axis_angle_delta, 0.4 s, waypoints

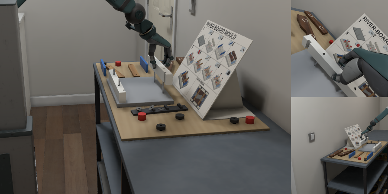R 209 -614 988, 4 1 -100, 16 -99 -1, 20, tips 16 29 125, 21 64 125, 4 62 125. Base. Camera -1282 -190 1405, 91 -23 -34, -24 -97 2

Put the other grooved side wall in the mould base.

position: 0.0 0.0 -1.2; rotation: -0.99 -0.04 0.16 0.1; gripper: 0.5; thumb: 0.1 1.1 -0.3; index: -0.1 -0.8 -0.3; middle: 0.0 -0.4 -0.2
base: 0.0 0.0 0.0
